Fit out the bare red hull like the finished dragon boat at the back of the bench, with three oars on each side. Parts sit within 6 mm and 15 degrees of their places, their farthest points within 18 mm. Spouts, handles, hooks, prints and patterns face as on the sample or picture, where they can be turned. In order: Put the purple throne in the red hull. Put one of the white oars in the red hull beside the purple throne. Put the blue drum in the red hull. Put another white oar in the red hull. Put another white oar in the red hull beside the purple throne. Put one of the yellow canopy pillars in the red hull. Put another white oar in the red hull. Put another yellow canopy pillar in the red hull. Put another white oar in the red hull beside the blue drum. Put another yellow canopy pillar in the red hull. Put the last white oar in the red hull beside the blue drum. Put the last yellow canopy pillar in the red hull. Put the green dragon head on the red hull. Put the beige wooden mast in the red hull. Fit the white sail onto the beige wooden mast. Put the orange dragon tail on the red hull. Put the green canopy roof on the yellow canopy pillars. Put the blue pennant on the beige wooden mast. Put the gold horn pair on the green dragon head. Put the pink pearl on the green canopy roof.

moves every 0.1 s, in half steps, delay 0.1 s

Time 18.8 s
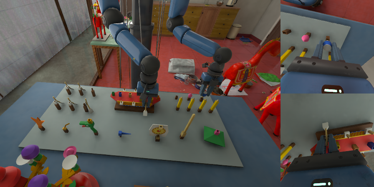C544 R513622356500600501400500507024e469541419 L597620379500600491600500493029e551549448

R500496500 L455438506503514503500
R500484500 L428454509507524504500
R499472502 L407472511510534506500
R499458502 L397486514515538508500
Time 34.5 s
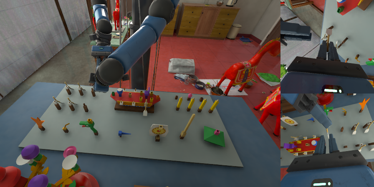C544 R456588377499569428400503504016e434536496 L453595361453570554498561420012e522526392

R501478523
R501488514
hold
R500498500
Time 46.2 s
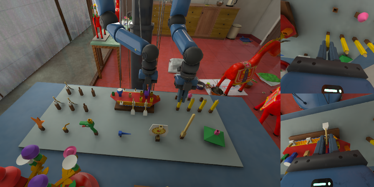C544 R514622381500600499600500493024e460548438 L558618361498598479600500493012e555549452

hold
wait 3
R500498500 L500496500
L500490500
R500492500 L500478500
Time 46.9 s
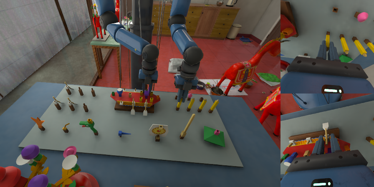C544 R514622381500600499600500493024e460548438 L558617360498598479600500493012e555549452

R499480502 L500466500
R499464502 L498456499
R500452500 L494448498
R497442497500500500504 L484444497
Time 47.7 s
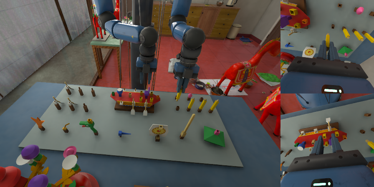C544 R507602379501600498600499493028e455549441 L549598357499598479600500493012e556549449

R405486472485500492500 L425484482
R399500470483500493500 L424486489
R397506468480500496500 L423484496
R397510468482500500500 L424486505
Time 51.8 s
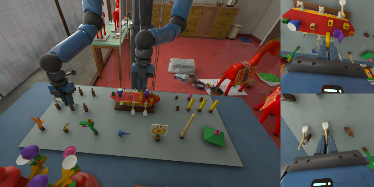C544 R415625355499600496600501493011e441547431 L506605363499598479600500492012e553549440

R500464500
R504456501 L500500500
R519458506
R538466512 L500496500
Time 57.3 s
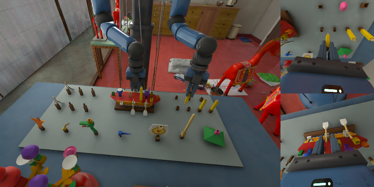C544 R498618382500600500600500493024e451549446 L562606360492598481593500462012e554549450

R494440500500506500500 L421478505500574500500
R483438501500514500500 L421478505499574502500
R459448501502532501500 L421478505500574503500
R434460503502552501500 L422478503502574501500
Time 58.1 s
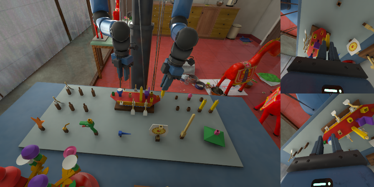C544 R477601383501600501575500433028e445549456 L528597362480598498510500401012e555549440

R408510504500594500500 L456498501499526502500
R408510504500594500500 L466504502500514500500
R407510503500594500500 L480508501
R407510503500594500500 L493510499
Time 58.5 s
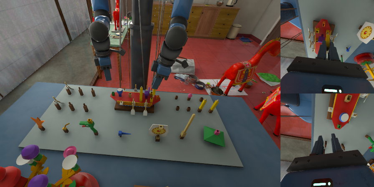C544 R457602384503600501512501401028e447549463 L520597362479598502492500400012e554549437

R407510503499594502500 L500508500
R405510502499594502500
R405510502500594500500
R405510502500592500500
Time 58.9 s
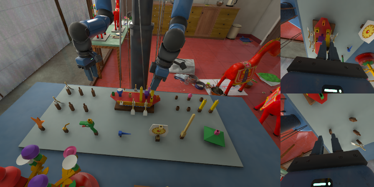C544 R436604384503600499444501417028e451549463 L519598362479598502492500400012e554549438

R405512502499592502500
R404510500499592502500
R408510502500584503500
R411512501500574503500
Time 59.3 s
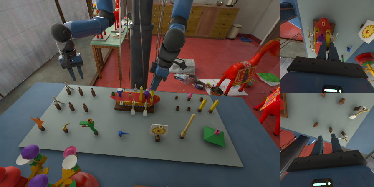C544 R415607385502600496404501472028e452549457 L519598362479598501493500400012e554549438

R421516502499552502500
R433518500499530502500
R457518500
R479518500502504501500
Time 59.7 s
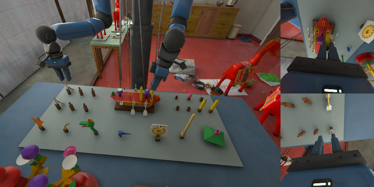C544 R400610385501600495400501506028e448549451 L519598362479598501493500400012e554549438

hold
hold
R500500500
hold
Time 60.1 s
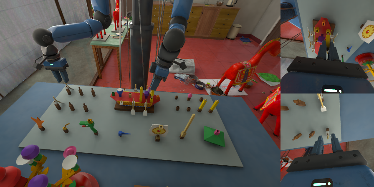C544 R398612386500600496400501507028e448549450 L519598362479598502493500400012e554549438

R500502500
R500508500 L497502500500498500500
R500516500499500502500 L497506500
R500526500 L500508500
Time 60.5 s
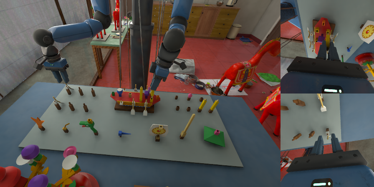C544 R398614386500600496400500507028e448549451 L519599362479598501493500400012e554549438

R500536503 L500510500
R499538502 L500512500
R500534500 L502516501
R500526500 L502516501
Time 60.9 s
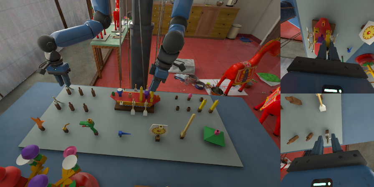C544 R398621386500600495400500507028e447549450 L519601362479598501493500400012e554549438

R500518500500500500479 L500516500
R502510501 L500516500
R500504500 L500514500
R500502500
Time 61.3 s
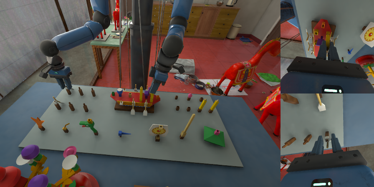C544 R398625386500600495400500507027e447549450 L519605362479598501493500400012e554549438

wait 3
R500500500500500500496
hold
hold
R500486500 L500504500500500500513
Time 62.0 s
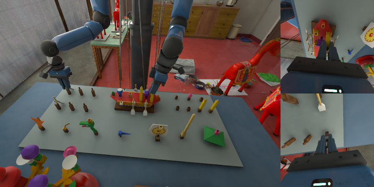C544 R398625386500600495400500507011e447549450 L519605362479598501493500400012e554549438

R500470500 L500502500
R501454498500498500500
R507444498500494500500 L498500499
R522440493500478500500
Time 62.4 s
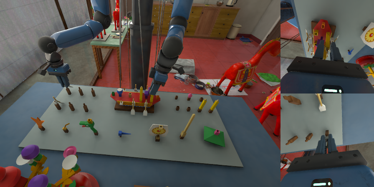C544 R398617386499600495400500506011e448550451 L519605362479598501493500400025e554549438

R542442486500460500500 L500494500
R561456479501436498500 L502484501
R574474477503416500500 L502472501
R579486474500408500500 L500460500
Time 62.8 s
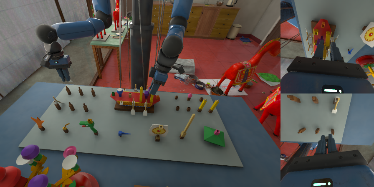C544 R409607382501600496405500468011e449549453 L519603362479598501493500400025e554549438

R582494474501404498500 L503454500500498500500
R582500474501404498500 L518466500500494500500
R582504474500404500500 L540482498500486500504
R582504474500404500500 L562496496500468500500
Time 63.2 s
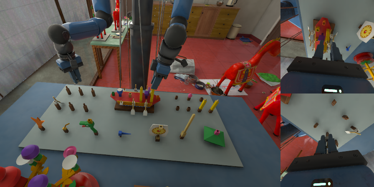C544 R426606377502600499450500413011e449549454 L522595362479598500497500400025e554549439

R583502472500404500500 L582506495500446500500
R583502472500404500500 L597514495500430500500
R582504474500406500500 L607516493500420500500
R580504472500406500500 L609518492500416500500
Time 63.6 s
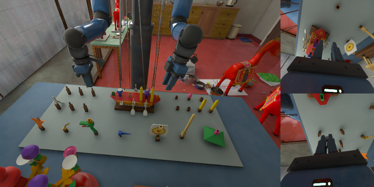C544 R445606371502600500521500402011e448549450 L541596361480598491539500408029e555549446

R580504472500404500500 L607518493501416498500
R579504471498404499500 L609520495501416498500
R580504472500406497500 L610520493500416497500
R579508474500412500500 L603518495500422497500
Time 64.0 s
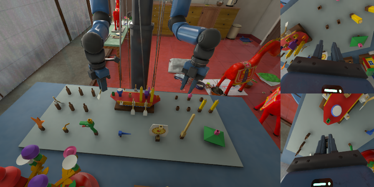C544 R462607365501600501581500441011e449549442 L565600359489598482587501450029e554549448

R573512474500422500500 L595518495500430500500
R565522477498442499500 L582520498500448500500
R553532483498464499500 L566522497500468497500
R531532490498484499500 L540522498500484497500
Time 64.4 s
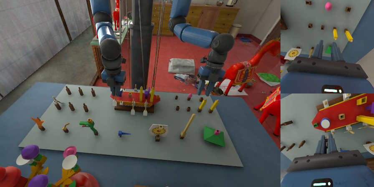C544 R478611359500600501599501489011e453548434 L584605359498598479600501494029e555549444

R511524496 L516518500
R502514501 L504510501
R499504502500500500500
hold
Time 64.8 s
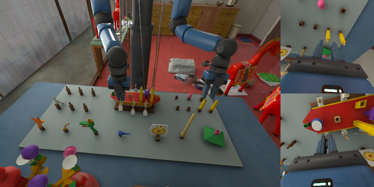C544 R481616358500600501600500493011e454548433 L588608358500598479600500498029e555549443

hold
R498500499 L501506498500502500500
R498504499 L501514498
R498508499 L501522498500504500500
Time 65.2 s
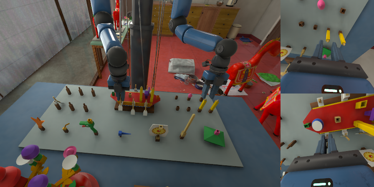C544 R480616358500600501600500493011e454548433 L588609358500598479600500497029e555549443

R500510500 L500528500
R500512500 L502530501
R500514500 L502528501
R500516500 L500522500
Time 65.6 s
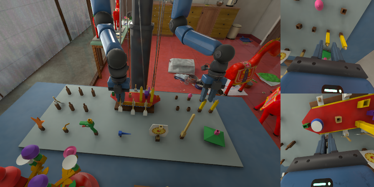C544 R480619358500600501600500493011e454547432 L588615358499598479600500496029e555549443

R500518500 L500514500500500500479
R500514500 L500508500
R500510500
hold
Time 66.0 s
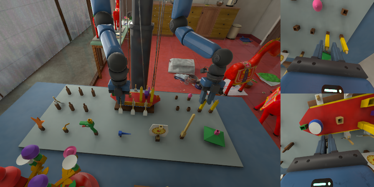C544 R480622358500600501600500493011e454547432 L588618358499598479600500496017e556549442

L500500500
hold
L498500499500500500495
L500500500500500500504
hold
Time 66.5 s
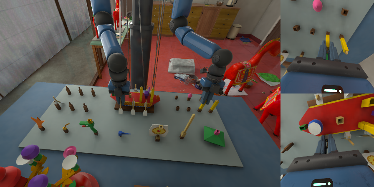C544 R480622358500600501600500493011e454547432 L588618358499598479600500496012e556549442

hold
hold
R502502501500500500513 L500492500
L499480502
R500500500 L497468500
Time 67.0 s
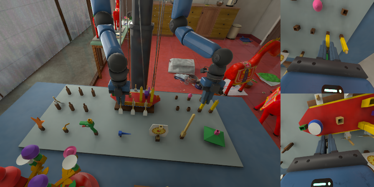C544 R481622358500600501600500493018e454547432 L588616358499598479600500496012e555549443

L496462502
L483462507
R500496500 L468466515
R499486502 L450468523
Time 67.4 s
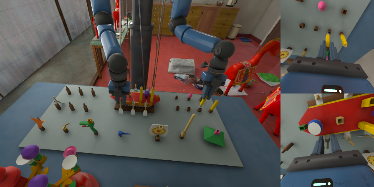C544 R481622358500600501600500493024e454547432 L585608360499598479600500496012e554549446

R499474502 L437468529
R499460502 L428470533
R500450500 L425470530500502503500
R494448500 L424472529
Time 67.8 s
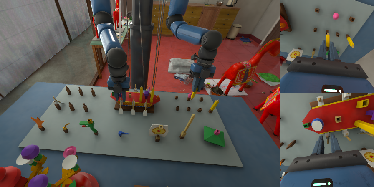C544 R480614358500600500600500493024e454548433 L570601367499598479600500495012e552548456

R483450501502500501504 L425472527
R456460499 L424472523500502500500
R428470497500500500500 L422472519
R408484499498500499500 L422472516
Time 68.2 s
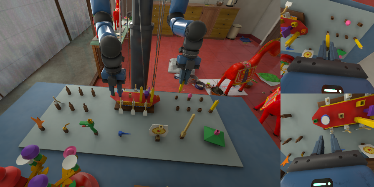C544 R471605358500600501600500493024e452548435 L553595372499598479600499494012e556547464

R401494498 L420470515
R398500498499500502500 L418470511
R398500495 L420470506
R398500495499500502500 L419472504
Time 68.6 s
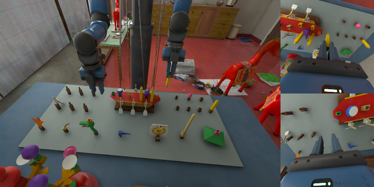C544 R449604358500600500600500493028e448549438 L535589375499598479600499494012e562547461

R398500498497500500500 L419472501
R398502498 L419474498500502500500
R396502497497500503500 L420480496
R396500497 L430496497
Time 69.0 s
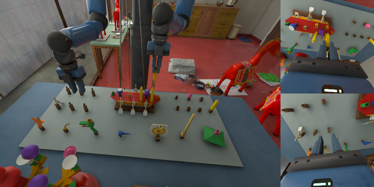C544 R426604357500600498600499493028e444548436 L518583375500598479600499494012e561549450

R396502497499500502500 L443514498
R399506496497500500500 L459536498
R405512496 L470552498
R422522498 L484554500
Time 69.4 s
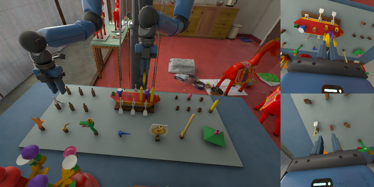C544 R404606356501600496600499493028e438547431 L508590374500598479600499494012e558549446

R445530499 L494546500
R470528500 L499532502
R489520501 L500518500
R500512500 L500508500
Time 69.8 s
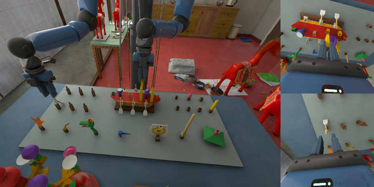C544 R396612356500600496600499493028e435546428 L507598374499598479600499493012e559549447

hold
R500500500
hold
L500500500
R500508500 L502502501
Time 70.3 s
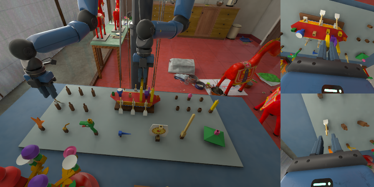C544 R396612356500600496600500493028e435546428 L506598374499598479600500493012e559549447

R500516500499500502500 L502506501
R500526500 L502508501
R502536501 L500510500
R500538500 L500512500
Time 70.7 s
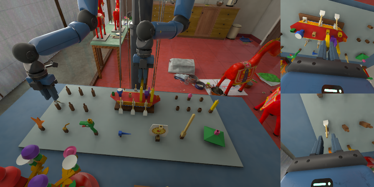C544 R396618356499600496600500493028e435546427 L507600374499598479600499493012e559549447

R500534500 L500514500
R498524499 L500516500
R500516500500500500479 L500518500
R500510500 L501516498
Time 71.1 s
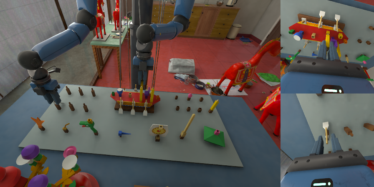C544 R396624356500600496600500493028e434545426 L507603374499598479600500494012e559549447

L501514498
R500502500
hold
L500504500
R500500500500500500496
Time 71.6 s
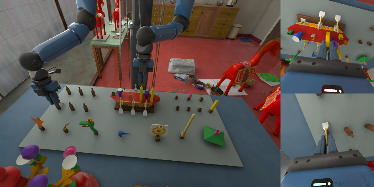C544 R396625356499600496600500493011e434545426 L507605374499598479600500494012e559549447

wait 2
R500492500 L500502500500500500513
R500482500
R500470500
R501460498 L500500500
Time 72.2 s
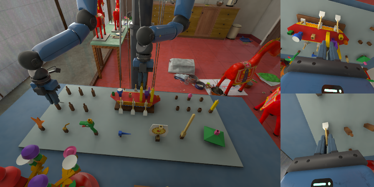C544 R396622356499600496600500493011e435545427 L507605374499598479600500494023e559549447

R507456501
R516458506 L500496500
R536462513 L500484500
R556468518 L500470500
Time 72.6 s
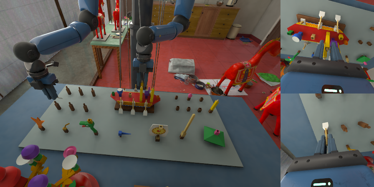C544 R398613357499600496600500493011e437547431 L507604374499598479600500494025e559549447

R571478522 L503456500
R577484525 L506448500500500500504
R578488526501500498500 L524452497
R579492525 L548464491
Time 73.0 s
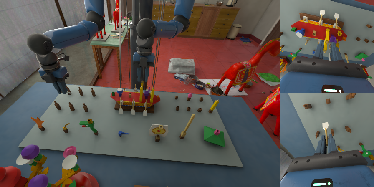C544 R414608362499600496600501493011e444549440 L508594374499598479600500493026e559549448

R579494525503500500500 L576484487
R579494525 L597500484500498500500
R579492525 L605510483
R579492525501500498500 L607516482
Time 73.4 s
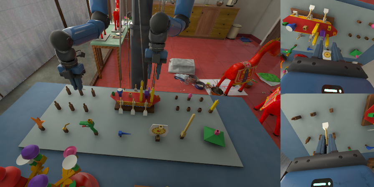C544 R432607367499600497600501493011e447549449 L525592371498598479600500494029e561549455

R578492526 L608516480500498497500
R578494526 L607518482
R578494523501500498500 L607518482498498499500
R579494525 L607518482500498500500
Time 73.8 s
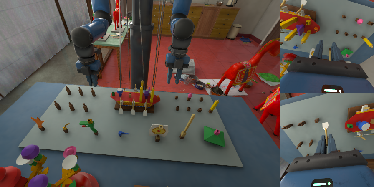C544 R449605373499600498600501493011e448549455 L549595367499598479600500495029e556548458

R579494525 L608518480
R579496525501498498500 L608518480500498497500
R579502525 L608518480500496497500
R578510523503500497500 L608518480
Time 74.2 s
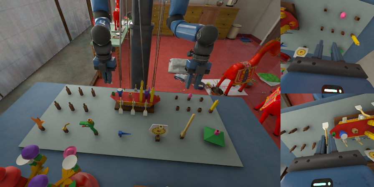C544 R467604379499600499600501494011e446549457 L572599363499598479600500496029e553549451

R568524520 L608518480
R556534515501500498500 L605518481500498500500
R539538510 L592520483
R519538506 L573524487
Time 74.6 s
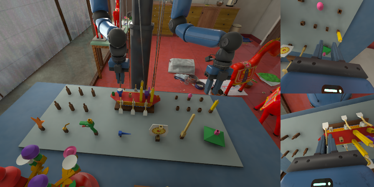C544 R481610383499600500600501494011e446549455 L595603359498598479600501498029e557549440

R506530502 L545522492
R502518501 L520518496
L506512500
hold
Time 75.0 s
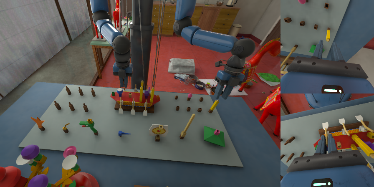C544 R482615383500600500600500494011e446549454 L603608357499598479600501498029e560549436

hold
R500500500
hold
R500504500 L500506500
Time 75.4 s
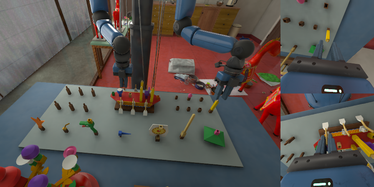C544 R482615383500600500600500494011e446549454 L604608357499598479600500498029e560549436

R500506500502502501500 L500514500
R500508500 L500522500500498500500
R500510500 L500528500
R500512500 L500530500
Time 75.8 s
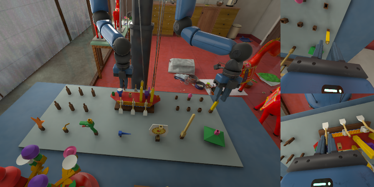C544 R482617383499600501600501493011e446549454 L604613357499598479600501499029e560549436

R500514500 L500528500
R501516498 L500520500
R500518500 L500514500500500497479
R500516500 L500508500
